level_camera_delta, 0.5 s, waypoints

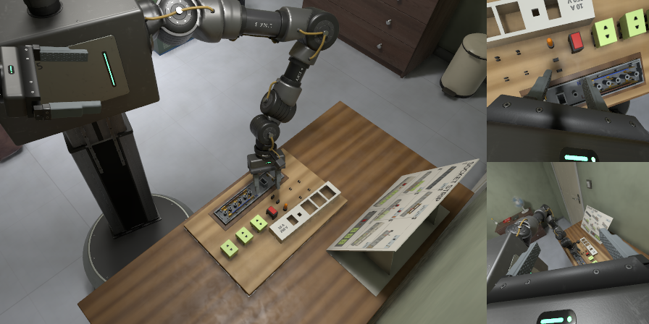R -246 465 493, 88 29 37, 36 8 -93, 110. L 115 1080 674, 10 91 -39, -97 1 -24, 58. Camera 1157, 3 81 58, 100 -3 0

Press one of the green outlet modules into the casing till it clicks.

R500500500 L485498442502571500500
